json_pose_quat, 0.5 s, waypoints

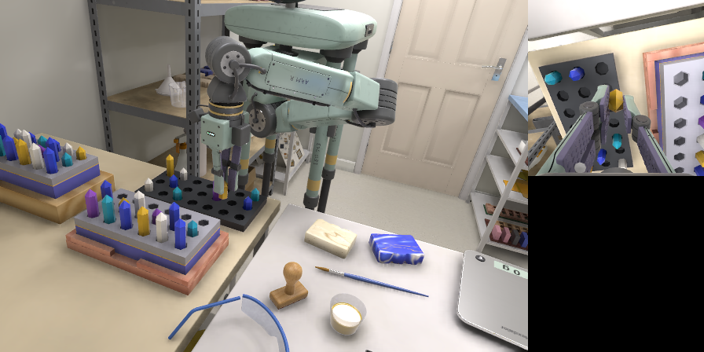R 625 78 1006, -2 0 -100, 99 -12 -2, 16. Base. Camera 1185 398 1370, -82 -34 -47, -42 90 9
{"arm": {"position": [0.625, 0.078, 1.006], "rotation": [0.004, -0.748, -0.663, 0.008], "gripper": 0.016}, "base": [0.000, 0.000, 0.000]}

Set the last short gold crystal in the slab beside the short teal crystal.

{"arm": {"position": [0.716, 0.091, 1.009], "rotation": [0.003, -0.687, -0.727, 0.002], "gripper": 0.012}}
